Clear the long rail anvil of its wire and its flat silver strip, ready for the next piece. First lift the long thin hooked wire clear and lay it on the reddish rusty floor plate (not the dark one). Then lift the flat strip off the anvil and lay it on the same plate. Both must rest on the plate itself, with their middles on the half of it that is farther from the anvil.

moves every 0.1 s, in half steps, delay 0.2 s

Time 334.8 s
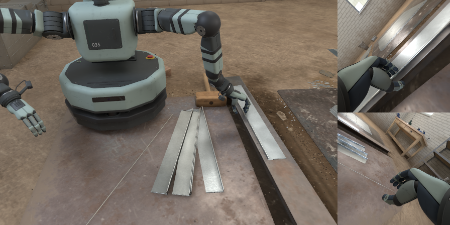C535 R386635424528596492570474433036t513515604i518563605m503564605r490565602e317562489 L579678504516598491401516496030t513482604i518439606m503439606r490438602e530574484

Le445540455
L499502498e441544461
Le442552469
L499504498501502497500t500498500i500503500m500502500r500502500e442550473
L491506500500502485500t500499500i500502500m500501500r500505500e449554483
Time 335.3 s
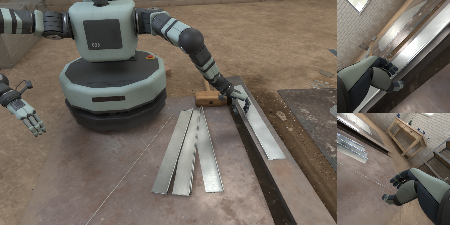C535 R386635424528596492570474433036t513515604i518563605m503564605r490565602e317562489 L579678504516598491401516496030t513482604i518439606m503439606r490438602e514587473

L483510501498500470500t500492499i500506499m500503499r500507500e455560492
L481512502496500462500t501482495i500511497m500506498e454576501
L485512500497502460500t501481494i499511497m500506498r500504499e452590510
L488510499497504460500t501488496r500504499e456590519
L492510497497504460500t499512504i500495502m500498502r500498500
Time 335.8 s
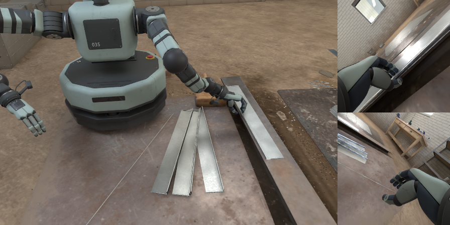C535 R386636424528596492570474433036t513515604i518563605m503564605r490565602e317561488 L576679504543590488410543497005t514464600i517449604m503446604r490446602e501605472

L493512499497504460500t499517505i501493502m500497502
L496512500497504460500t499515504i501494502m500498501
L497510499497504460500t500505501i500498500r500498500e471574543
L498510501496504462500i500501500e464570547
L498508501498504477500t500499500e473544534
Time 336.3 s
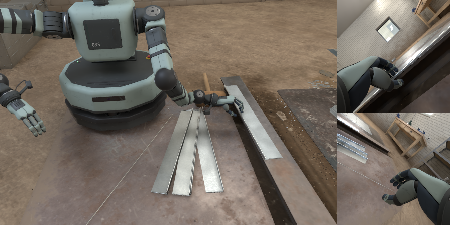C535 R386636424528596492570474433036t513515604i518563605m503564605r490565602e317561489 L576680504569571484428569498024t513479605i518442606m503443605r490443602e492626481

Lt500499500
hold
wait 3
L503502501
hold
hold
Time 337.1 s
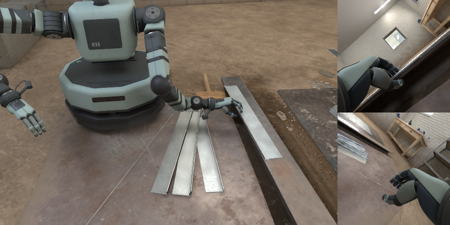C535 R386636424528596492570474433036t513515604i518563605m503564605r490565602e317561488 L576680504575563482436576498022t513478605i518443606m503443605r490443602e489632485

hold
L504504500
L509506500
L508508499
L504510498
L498508501
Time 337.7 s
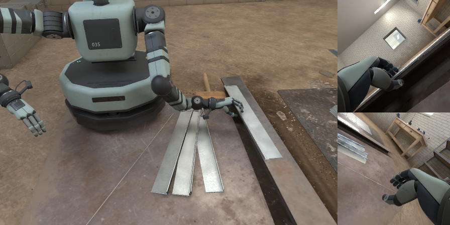C535 R386636424528596492570474433036t513515604i518563605m503564605r490565602e317561488 L577681504575563482436576498022t513478605i518443606m503443605r490443602e490632486

L494504501
L493502499
L495504498
L497504499
hold
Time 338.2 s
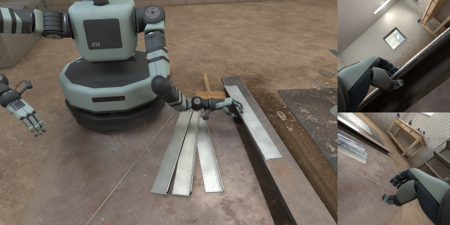C535 R386636424528596492570474433036t513515604i518563605m503564605r490565602e317561488 L576681504575563482436576498022t513478605i518443606m503443605r490443602e489632486

hold
Lt500497500i500502500m500502500r500502500
Lt500494500m500505500r500505500
Lm500505500
L500504500t500495500m500501500r500505500
Lt500495500r500505500
Lt500495499m500499499r500501500
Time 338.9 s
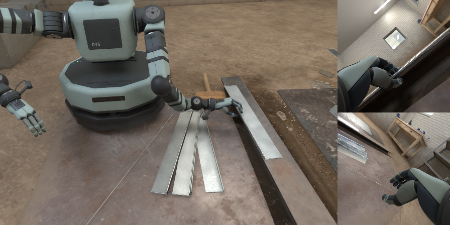C535 R386636424528596492570474433036t513515604i518563605m503564605r490565602e317561488 L576681504576563482436577498015t513473605i518444606m503446606r490447602e489632486

Lt500495500m500499500r500500499
Lt500495500r500500499
hold
Lt500499499i500504499m500501500
Lt500494497i500508498m500503499
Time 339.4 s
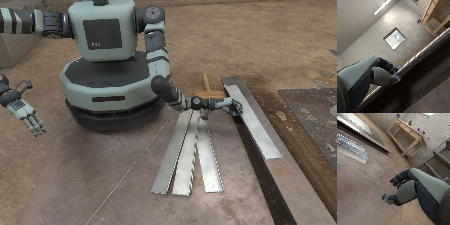C535 R386636424528596492570474433036t513515604i518563605m503564605r490565602e317561488 L576681504576563482436577498008t513466605i518444606m503445605r490446602e489632486

Lt501487494i499512497m500505498r500502499
Lt502482491i499514495m500506497r500503499
Lt502483492m500506498
Li500511496
Lr500502500
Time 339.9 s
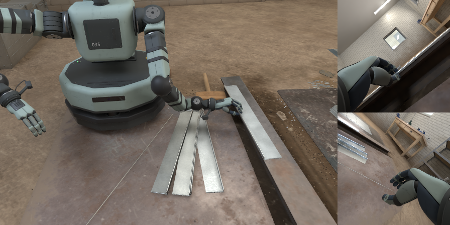C535 R386636424528596492570474433036t513515604i518563605m503564605r490565602e317561488 L576681504576563482436577498004t513464603i517448605m503447605r490447601e489632486

L500504500
L500492500
L500480500
L499470498498500501500
R502504499 L499468498499500503500
R509504496 L499462498498502510500i499511496m500502499r500502500
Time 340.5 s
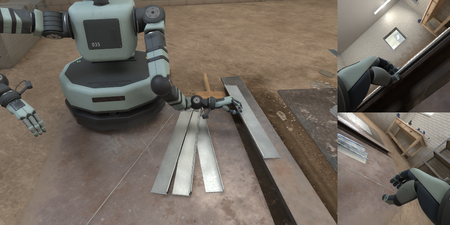C535 R386636424528596492570474433036t513515604i518563605m503564605r490565602e317561488 L576677504575563482435576498001t513462603i518448605m503449604r490449602e489630483

R517504495500498500500 L499458498499504518500
R521502493 L495450498500504524500
R523502492501498497500 L489446496499504531500r500503499
R532504492501496497500 L470448483499508533500
R542506490501496497500 L453454468501510532500
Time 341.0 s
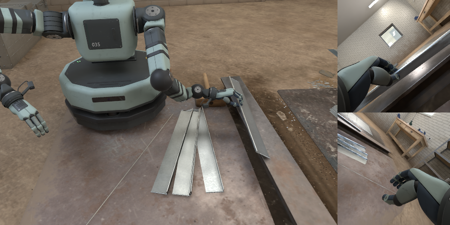C535 R390635422529595493571474434036t513515604i518563605m503564605r490565602e320561485 L574665504562576480422563500000t513461602i517448605m503449604r489449602e491616474

R545504489499496498500 L433468453504512529500
R546504486498496496500 L422480443505512522500
R549504487500496496500 L415490437506514519500
R553504487501494497500 L415492437505514517500e452406486
R554504485499494498500 L418494438505514517500e470396491
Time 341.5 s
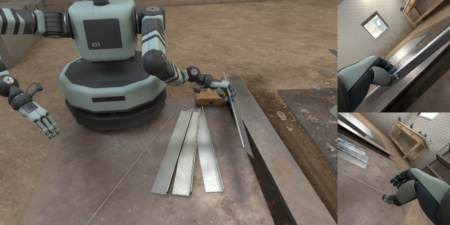C535 R402636419532595494572472437036t513515604i518563605m503564605r490565602e327561477 L555657492539589478410543511000t513461602i517448605m503450604r489450602e480593466

R554504485498496496500 L417496436505512517500e486388502
R553504487500496496500 L415494437505512517500e496388511
R553502487501494497500 L415492437504514520500
R555504486501494497500 L414494435504514520500
R553504485501496497500 L414494435505514517500
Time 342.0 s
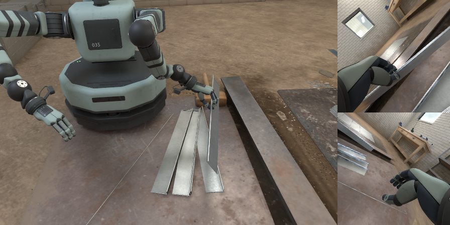C535 R417636416534594496575470441036t513515604i518563605m503564605r490565602e338562469 L531654476522595479407527524000t513461602i517448605m503450604r489450602e476564467

R554504485500496496500 L414494435505514517500
R553504485498494496500 L416492439505514517500t502487494m500501500r501503499
R555504486499494498500 L415492437504514520500
R553504487499496498500 L415492437504514520500
R546506490501496497500 L415494437505514517500
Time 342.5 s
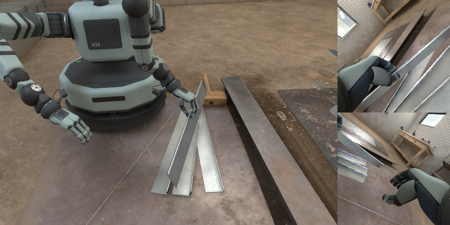C535 R430636412537593497577468444036t513515604i518563605m503564605r490565602e349565463 L510652462507598482408513536000t513461602i517448605m503449604r490450601e472545475

R542508497501496497500 L414494435505514517500
R539508500499498498500 L415492437505514517500
R538510503499498498500 L415492437504514518500
R532510508499498498500e510502498 L414492435504514518500
R524512515e504502498 L417494436505514517500
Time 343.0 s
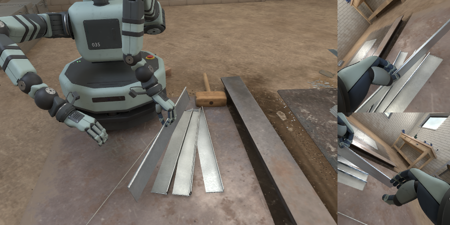C535 R443637411539592499578466447036t513515604i518563605m503564605r490565602e357568460 L484650445488598488413495549000t514461602i517448605m503450604r490451601e471538479

R521516522 L423494440505514515500
R520514520 L431494448504512514500
R517512519 L445496459503508512500
R514510516 L464498472501506508500t500488494i500511496m500501500
R511512515 L483500486500504504500
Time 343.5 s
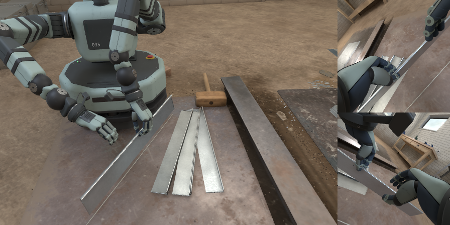C535 R448640415539592498578466448036t513515604i518563605m503564605r490565602e360569459 L465648432475597494420482557000t514460602i517448605m503450604r490451601e470539479

R510512513
R506508508 L499502498
hold
hold
hold
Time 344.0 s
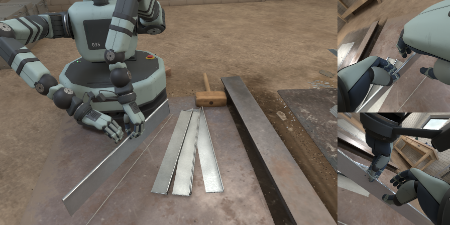C535 R450641419539592498578466448036t513515604i518563605m503564605r490565602e361570459 L461647430472596495421480558000t514461602i518449605m503449604r490451601e470540478

R505510498500496500500i500499500r500497500
R512518497500492500500t500506499i500496499m500498499
R515526495500490500500t500501500i500498500m500499500r500499500
R515528495502492499500t500503500i500498500m500499500r500499500
R514530498502494499500t501510498i500494499m500497499r500499500
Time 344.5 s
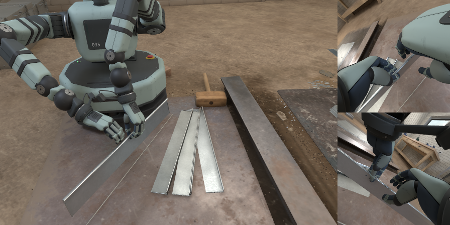C535 R452643418539592500580466451031t513518604i518561605m503563605r490562602e363572458 L461647430472596495421480558000t514460602i518449605m503449604r490451601e470540478

R513530499t500499500i500499500m500500501
R511528500t500505500i500497500m500498500r500497500
R510524498t499495501i500503500m500500501r500499500
R506516499m500499500
Ri500503500r500501500
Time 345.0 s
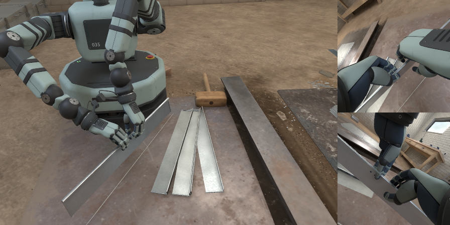C535 R455651418539592502582466453025t513522604i518558605m503561605r490560602e367578457 L461647430472596495421480558000t514460602i518449605m503449604r490451601e470540478

hold
Rt500501501i500500501m500498500r500498500
Rt500504500i500496500m500495500r500495500 Lt499489495
Rt500505500m500495500r500495500
Rt500506500i500495500m500495500r500495500
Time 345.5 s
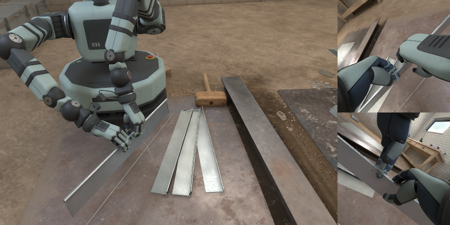C535 R456651418539592502582466453027t512520605i518560605m503559605r490558602e367578457 L461647430472596495421480558000t513461602i518449605m503449604r490451601e470540478

Ri500496500m500495500r500495500
Rt500504500i500496500m500495500r500495500
Rt500505500i500495500m500495500r500494500
Rt500505500i500495500m500494500r500494500
Rt500505500i500495500m500494500r500494500
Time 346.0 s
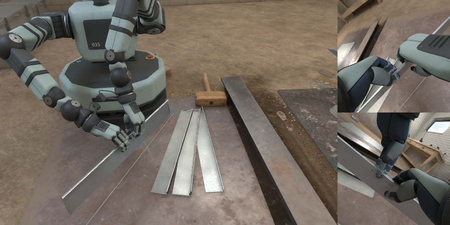C535 R456651418539592502582466453012t512527605i518553605m503551606r490550602e367578457 L461647430472596495421480558000t513461602i518449604m503449604r490451601e470540478

Rt500505500i500495500m500494500r500494500
Rt500505500i500495500m500495500
Rt500505500i500497500
Rt500505498i500497499m500498499r500497500 Lt501487494
Rt501512495i499493497m500497498
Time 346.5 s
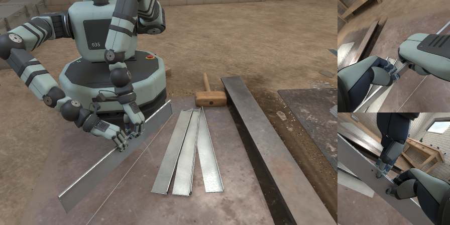C535 R456651418540592502582466453000t513532605i518547606m503543606r490543603e367578457 L461647430472596495421480558000t513461603i518450604m503449604r490451601e470540478

Rt502519491i499489495m500494496r501496498
Rt503520490r501495497
Rt502520491i500491496m501493496
Rm501494497r500496498 Lt501490496i500506498r500502499
Lt500497499i500502500m500501500r500501500
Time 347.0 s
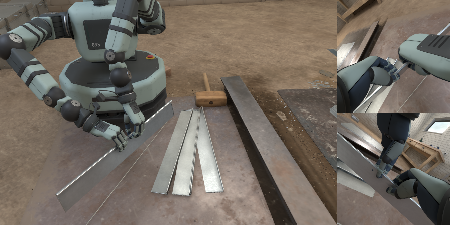C535 R456651418539592502582466453000t513535604i517544604m503542605r490541602e367578457 L461647430472596495421480558000t513461603i518450604m503449604r490450601e470540478

Ri499492497 Lt500500499i500499500m500499500r500499500
Lt500500499
Lt500500499i500499500m500499500r500499500
L499504498501500502500t500501500i500499500m500499500r500499500
Lt500502500i500497500m500497500r500497500
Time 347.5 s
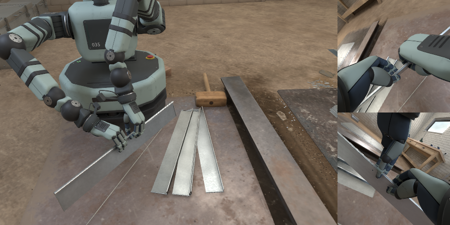C535 R456651418539592502582466453000t513534604i518544604m503542605r489541602e367578457 L461647430472596495421480558003t512464603i518448605m503448604r490448602e470540478

Lt500510501i500492500m500492500r500493500
L500504500t500516501i500489500m500489500r500488500
Lt500516502i500490501m500491501r500488500
Lt500511501i500495501r500494500
Li500499500m500499500r499500500
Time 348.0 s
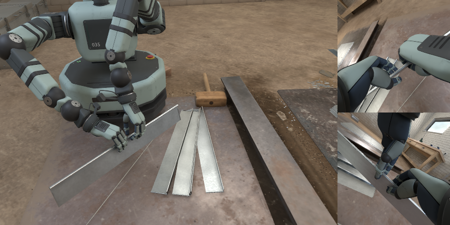C535 R456651418539592502582466453000t513535604i518544605m503542605r489539601e367578457 L461647430471596495422479558024t512476604i518439605m503438604r490438602e470540478

Li500502500m500501500r500502500
Lm500502500
hold
hold
hold
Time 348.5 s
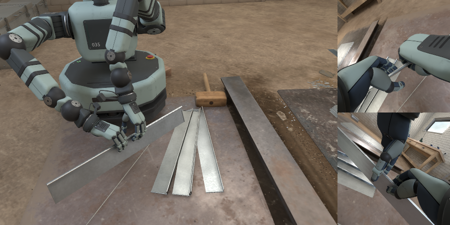C535 R456651418539592502582466453000t513535604i518545605m503542605r489539601e367578457 L461647430471596495421479558033t512483605i518437606m503437605r490436602e471540478

hold
hold
hold
L500500500
Rt500520491i499490496r501499500 L504488500
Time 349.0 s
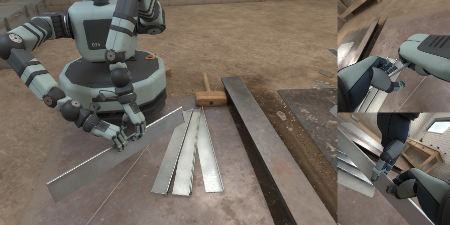C535 R456651418539592502582466453000t513535604i518544605m503542605r489539601e367578457 L461647430471596495421479558033t512483605i518437606m503438605r490436602e471540478

L509474500
L521460502499500498500
R497504499 L533454505498502496500
R487508495500498500500 L553458507499506492500
R471514489 L571466512496508486500
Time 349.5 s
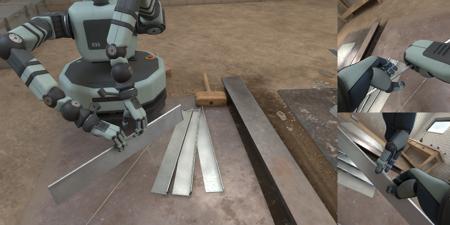C535 R456651418539592502582466453000t513535604i517544605m503542605r490540602e367578457 L465640430472596495421481559033t512483605i518437606m503438605r490436602e474533483

R449520483500496500500 L581472514495510485500
R432526480500492500500 L583474514494510485500
R419534475500492500500 L581476514494510485500
R413538473500492500500 L574480513495508485500
R416542474500492500500 L559484509497506488500
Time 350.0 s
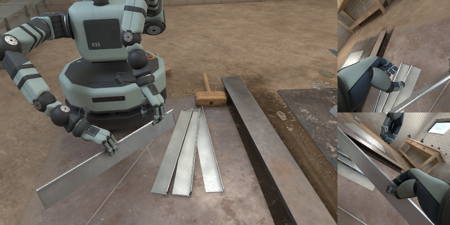C535 R441657414539592503584466458000t513535604i517544605m503542605r490539602e360581458 L487630433485598492425494566033t512483605i518437606m503438605r490436602e482526490

R424544477 L539490504497504493500
R432546480502498499500 L521496502498502496500
R441546480
R453542484500500500500
R468530488
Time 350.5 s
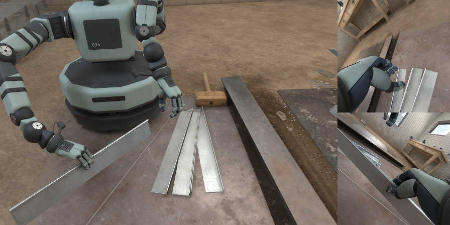C535 R421668409539592505585466461000t513535604i517544605m503542605r490539602e353591460 L496627435490599490427500569033t512483605i518437606m503438605r490436602e486524493

R484516494
hold
R501502497
hold
R501504497500498500500
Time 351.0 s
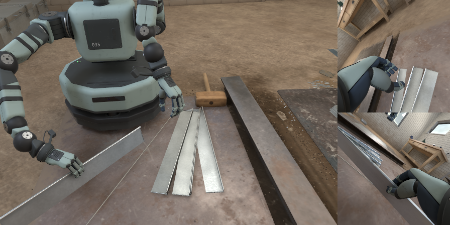C535 R417671408539592505585466461000t513535604i517544605m503542605r490539602e353595461 L496627435491599490427500569033t512483605i518437606m503438605r490436602e486524492

R502508499500494500500
R504514500500488500500
R509520500500478500500
R513526499500472500500
R512528501500474500500
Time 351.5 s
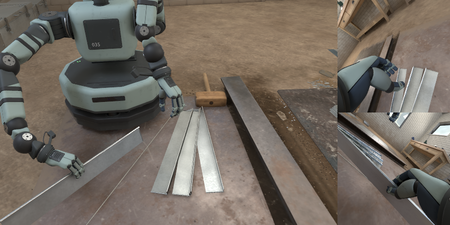C535 R417673409538592508589466469000t513535604i517544605m503542605r490539602e356599461 L496627435490599490427500569033t512483605i518437606m503438605r490436602e486524492

R509528500500480500500t500515493i500493497m501496498r500499500
R504530498500488500500t500505498i500498499m500499499r500499500
R499536498t500499500i500501500m500501500r500500499
R491532500r500501500
R485528500499500498500i500501500m500501500
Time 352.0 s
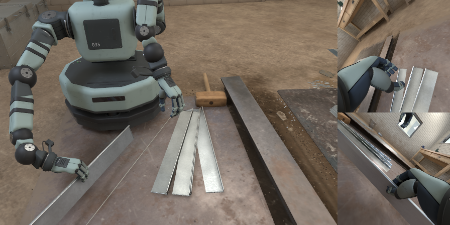C535 R419679410536592514593466483000t513533604i517545605m503542605r490539602e367612464 L496627435490599490427500569033t512483605i518437606m503438605r490436602e486524492

R481524502500500496500t500500499i500501500m500501500r500502500
R481524502500502496500m500501500e478500501
R481522502499504498500e471494500
R480522504499504498500e472496501
R481526506502504499500t500502500
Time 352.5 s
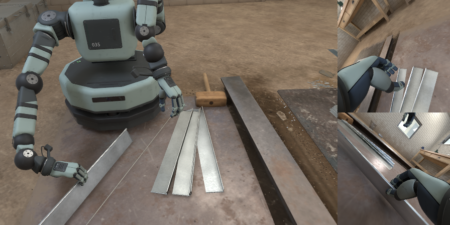C535 R415685412539591513591464482002t513531604i517547605m503544605r490542602e365616466 L496627435490599490427500569033t512483605i518437606m503438605r490436602e486524493

R484526503500504500500t501500500i500502500m500502500r500502500
R486526502501504502500t500501500i500501500
R487526501502504504500t500501500
R491524500502502504500
R495524498502500504500t500504499
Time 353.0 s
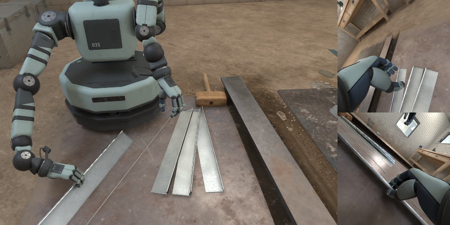C535 R410690414539591512591464479006t513529605i517548605m503547605r490544602e362619468 L496627435490599490427500569033t512483605i518437606m503438605r490436602e486524493

R497524497502500505500t500506498
R497522497
R498518496502500504500t501510497m500498499r501498500
R500512496t501512497r501497499
Rt501513496m500497499r501496499
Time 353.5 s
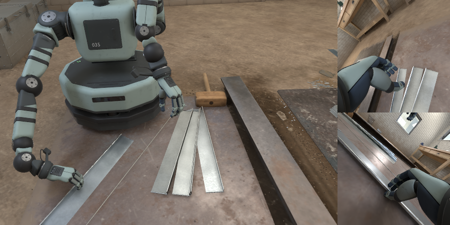C535 R409694414536592512592467478013t512523606i517548605m503548606r490546602e364621469 L496627435490599490427500569033t512483605i518437606m503438605r490436602e486524493

Rt500503500m500502500r500502500
Rt500497501r499506500
Ri500501500
Rt500497501
hold
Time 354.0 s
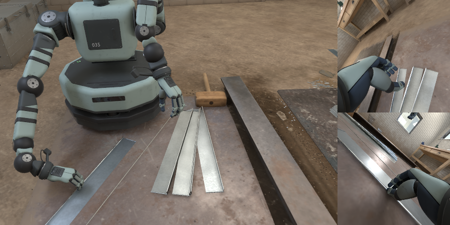C535 R409695415536593513592468478003t513533604i517548605m503548605r490547602e365621469 L496627435490599490427500569033t512483605i518437606m503438605r490436602e486524493

hold
R500498496t500496500i500503500m500503500r500503500
R500486496t500498500i500502500r500502500
R498468496t500495500i500505500m500505500r500505500
R497452499t500493500i500507500m501507500r500507500
